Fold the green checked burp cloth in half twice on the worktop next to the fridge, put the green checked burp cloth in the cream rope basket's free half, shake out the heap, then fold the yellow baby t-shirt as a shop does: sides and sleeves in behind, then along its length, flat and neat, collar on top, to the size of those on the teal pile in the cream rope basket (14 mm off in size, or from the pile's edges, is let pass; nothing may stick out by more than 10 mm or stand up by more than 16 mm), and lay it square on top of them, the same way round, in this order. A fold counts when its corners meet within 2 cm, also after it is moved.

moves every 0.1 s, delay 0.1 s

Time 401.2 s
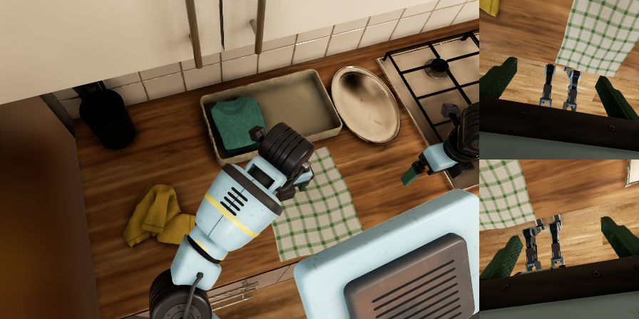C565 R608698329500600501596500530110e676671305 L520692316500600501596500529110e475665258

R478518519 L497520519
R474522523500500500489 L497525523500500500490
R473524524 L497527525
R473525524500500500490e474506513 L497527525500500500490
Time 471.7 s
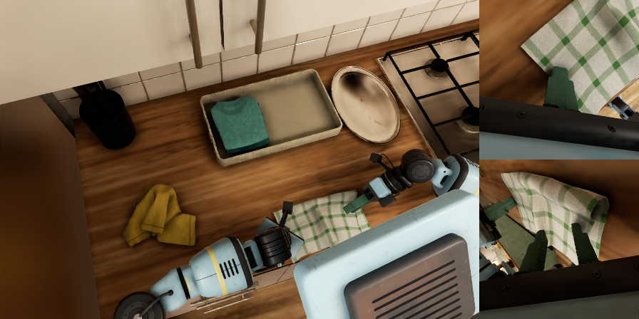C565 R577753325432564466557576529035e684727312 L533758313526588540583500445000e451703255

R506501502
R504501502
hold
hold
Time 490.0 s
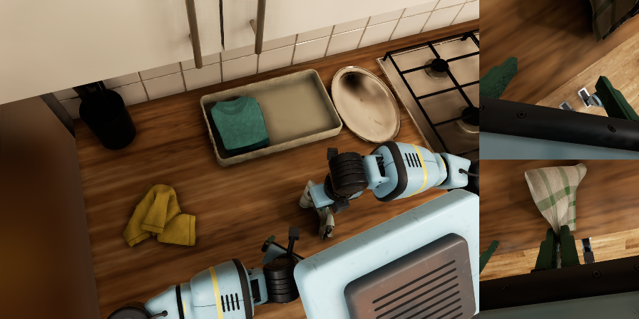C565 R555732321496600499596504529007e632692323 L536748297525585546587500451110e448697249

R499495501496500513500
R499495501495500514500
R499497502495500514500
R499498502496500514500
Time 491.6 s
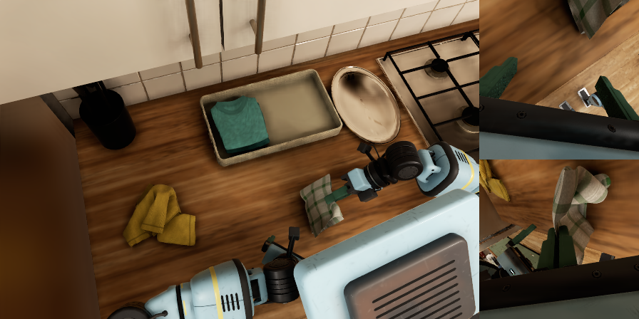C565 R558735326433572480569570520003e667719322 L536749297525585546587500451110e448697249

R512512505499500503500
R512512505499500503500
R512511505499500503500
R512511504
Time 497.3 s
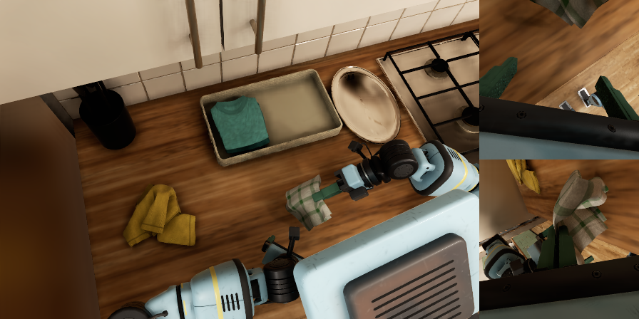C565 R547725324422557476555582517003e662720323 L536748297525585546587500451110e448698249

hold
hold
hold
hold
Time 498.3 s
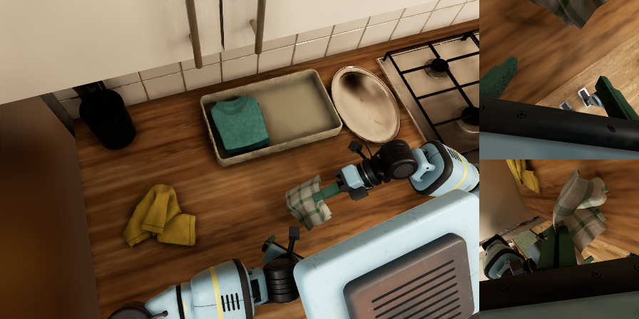C565 R547725324421557476554582517003e662720323 L536748297525585546587500451110e448698249

R507511502498500507500
R510510504498500507500
R514509505498500505500
R518506505
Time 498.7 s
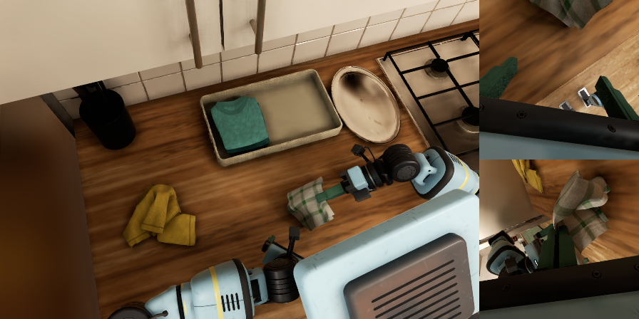C565 R551729325416548474546587514003e667727321 L536748297525585546587500451110e448698249

R520505505500500501500
R521505506500500501500
R522504507499500502500
R522505506
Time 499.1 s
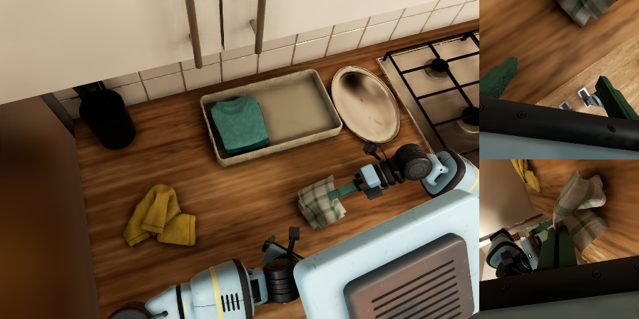C565 R560732328415546474544589513003e675730317 L536748297525585546587500451110e448698249

R521506506e516500491
R519507506
R519507506500500499500
R520508506
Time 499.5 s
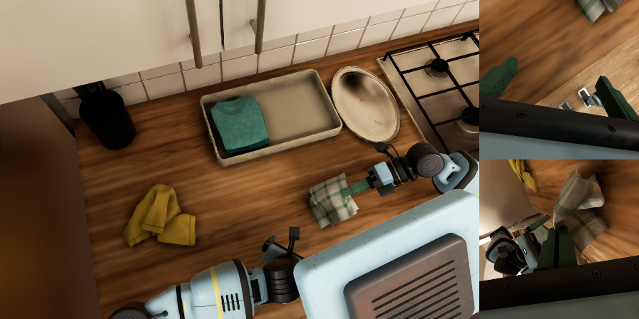C565 R569734330415546474544589513003e682731313 L536748297525585546587500451110e448698249

R519508506501500499500
R519509505
R519510505500500498500
R518511506500500497500
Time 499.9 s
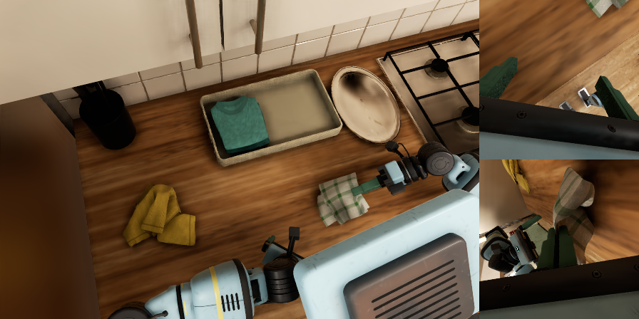C565 R578738333416547475545588514003e688732309 L536748297525585546587500451110e448698249

R518512506501500497500
R517513505501500497500
R517514504501500497500
R516515504501500496500
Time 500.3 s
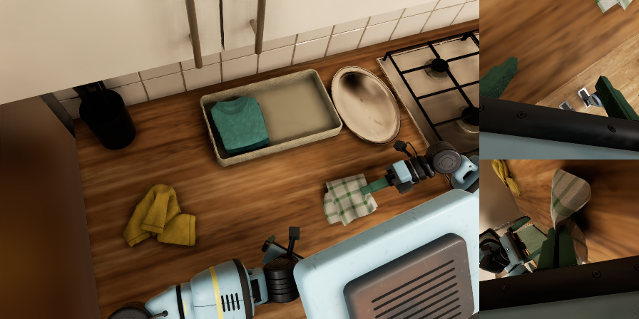C565 R585744335418551475549586515003e692732306 L536748297525585546587500451110e448698249

R516515505501500495500
R515516505502499495500
R513515504502500495500e505496496
R512514503501500495500e505494497
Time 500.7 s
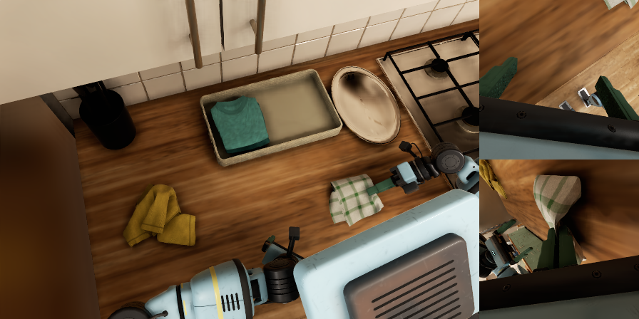C565 R592751337422557476555582517003e695732303 L536748297525585546587500451110e448698249

R509510502501500496500e503497498
R505507501
R503503501500500499500
hold
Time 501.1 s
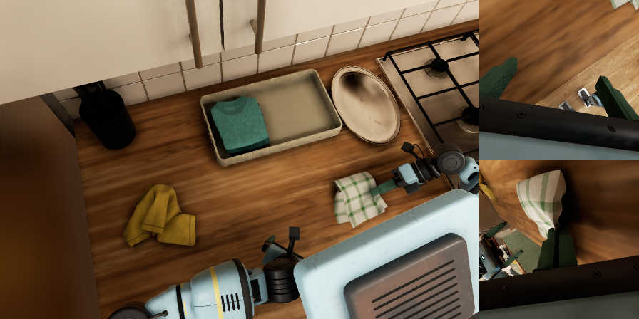C565 R595754338424561477559579518003e696731302 L536748297525585546587500451110e448698249

R500500500
hold
R499499500
R495496499501500498500
R490491497501500497500
R484485495502500495500
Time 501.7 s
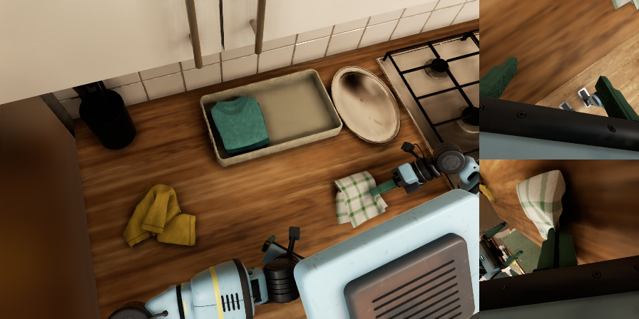C565 R595754338425562477560578518003e696731302 L536748297525585546587500451110e448698249

R480481494502500494500
R479479494502500493500
R479480494502500492500
R480479494503500489500
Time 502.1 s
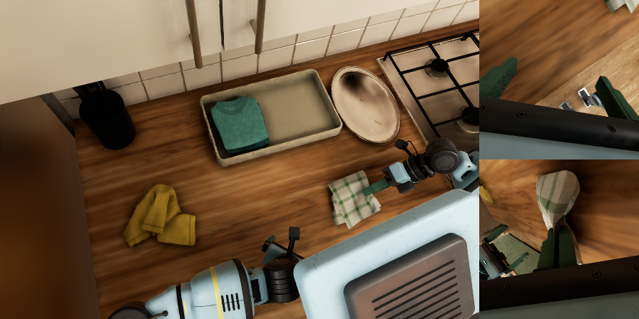C565 R587746336431569479566572520003e689728309 L536748297525585546587500451110e448698249

R481479494504500486500
R482478495505500485500
R482478495505500485500e464471519
R482479495505500485500e464469516
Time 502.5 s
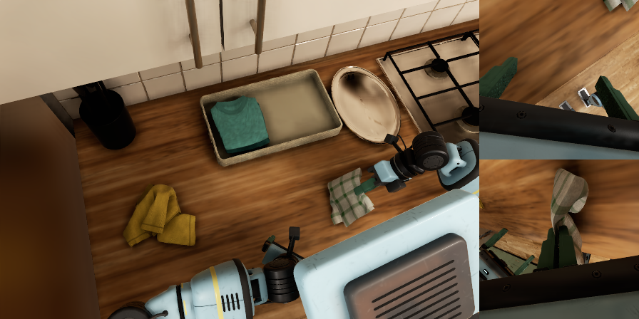C565 R578737333446583484579556524003e676719318 L536748297525585546587500451110e448698249

R481482494505500484500
R481487494505500484500
R481490494505500484500
R481492494505500484500
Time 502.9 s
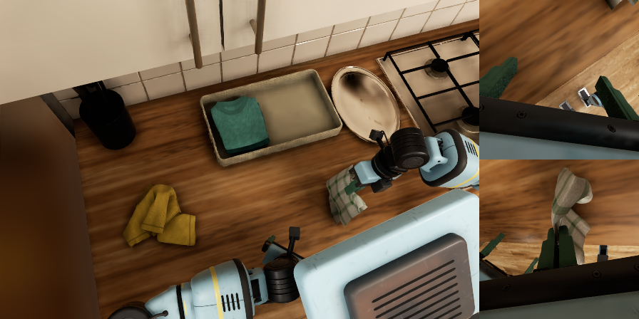C565 R570729331467594491590534527003e659707324 L536749297525585546587500451110e448698249

R481493494504500485500
R482495495504500486500
R484496496504500488500e466478496
R488498496503500491500e476477494
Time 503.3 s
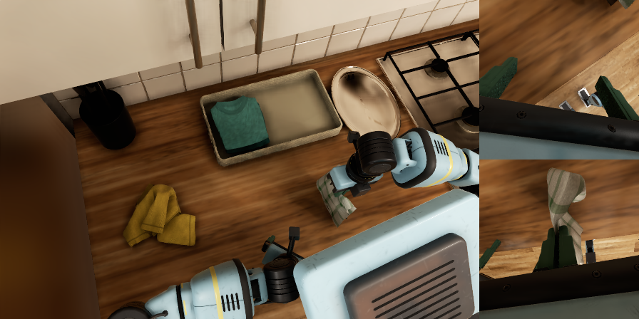C565 R562726328490599497595511528003e641697325 L536748297525585546587500451110e448698249

R492499497502500494500e483484495
R494501499501500496500e488489496
R494502499501499498500e492492497
R494504498501499498500e493493497
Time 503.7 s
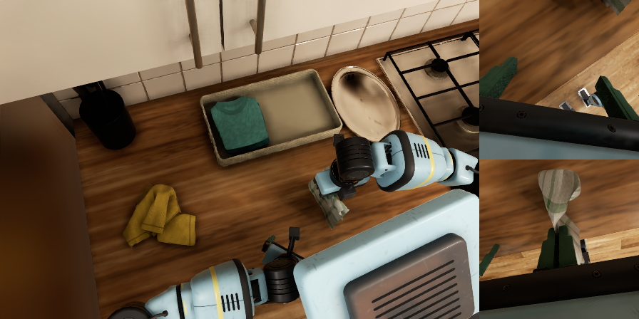C565 R558726327501600501596499528003e632690323 L536748297525585546587500451110e448698249

R493505497501500497500e488491496
R492505498501500497500
R491505498501500497500
R491506497
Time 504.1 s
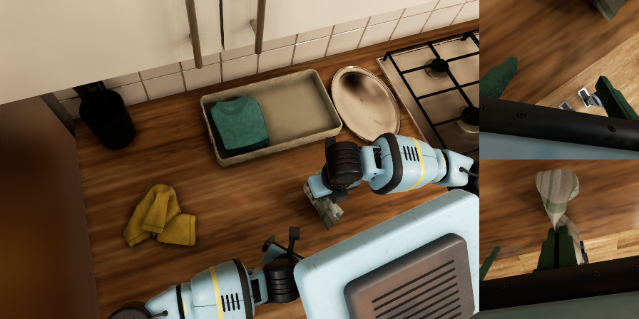C565 R555728326504600502596495529003e628687321 L536748297525585546587500451110e448698249

R490506497
R490507497
R490507497
R493507498
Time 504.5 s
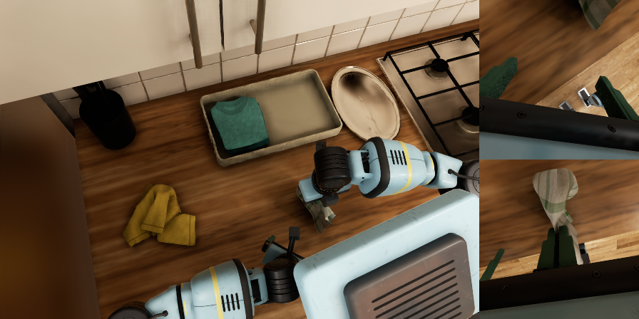C565 R550731325507600503595493529003e623688321 L536748297525585546587500451110e448698249

R496507499499500501500
R501507500499500504500
R505506502498500507500
R507506502498500507500
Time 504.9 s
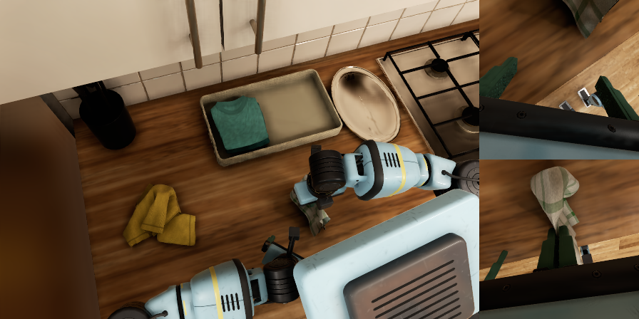C565 R548734324504600502596496529003e623690321 L536748297525585546587500451110e448698249

R508507502498500506500
R508507502
R508507503
R507507502
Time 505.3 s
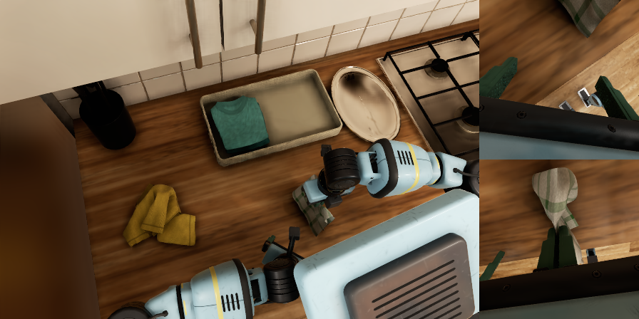C565 R552737325495600499596505529003e631694324 L536748297525585546587500451110e448698249

R506507502
R505505501
R503503501
hold
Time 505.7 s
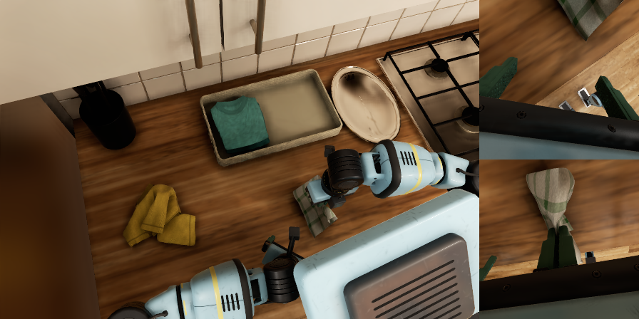C565 R555739326496600499596504529003e634695324 L536748297525585546587500451110e448698249

hold
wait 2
R499501499
R497503499
R496505499500500499500
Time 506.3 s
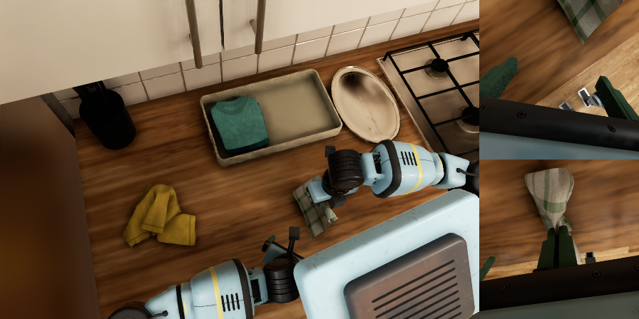C565 R555740326496600499596504529003e634696324 L536748297525585546587500451110e448698249

R495505499501501498500
R495506499501501498500
R495506498500500498500e491499499
R496507498500500498500e493499499
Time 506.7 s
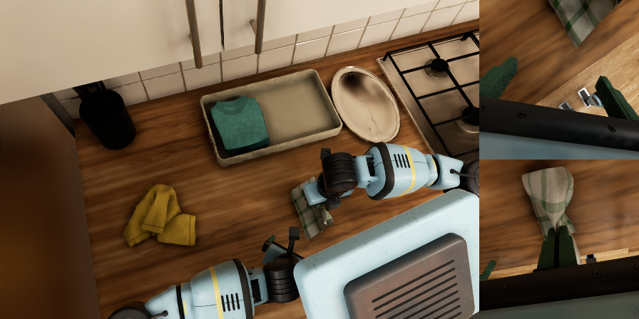C565 R553742325498600500596502528003e631696324 L536748297525585546587500451110e448698249

R496506499501500498500e493500499
R497507499e494500499
R497506499500500498500e494500499
R498506499e495502500
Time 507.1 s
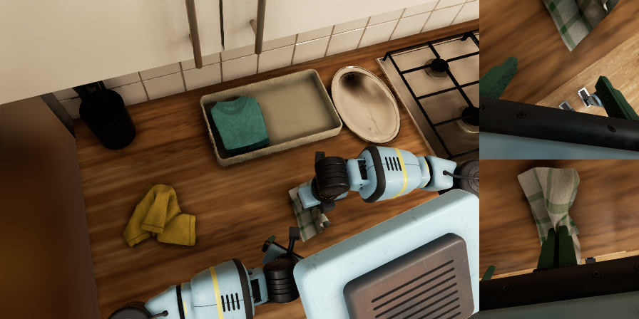C565 R551745325501600500596499528003e628696324 L536749297525585546587500451110e448698249

R497505500501500499500e497502500
R498506500
R499503500
R500502499
